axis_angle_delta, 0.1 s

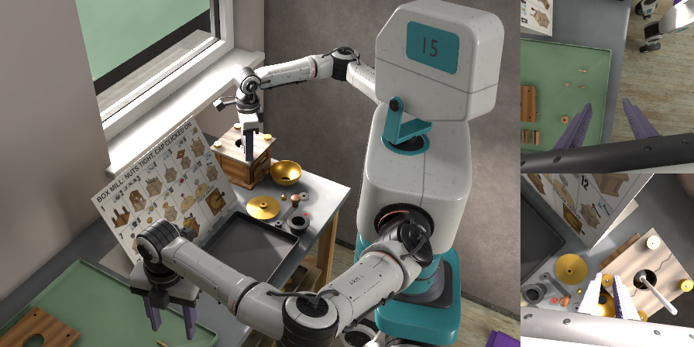R 503 -302 132, 0 0 -100, 39 -92 0, 24. L 470 400 227, 0 0 -100, -100 3 0, 64. Base. Camera 137 1009 1215, 18 -74 -65, -97 -24 0

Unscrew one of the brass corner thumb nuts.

right position: 0.0 -0.1 0.1; rotation: 0.00 0.00 1.00 30.0; gripper: 0.0
left position: 0.0 0.0 0.0
base: 0.0 0.0 0.0
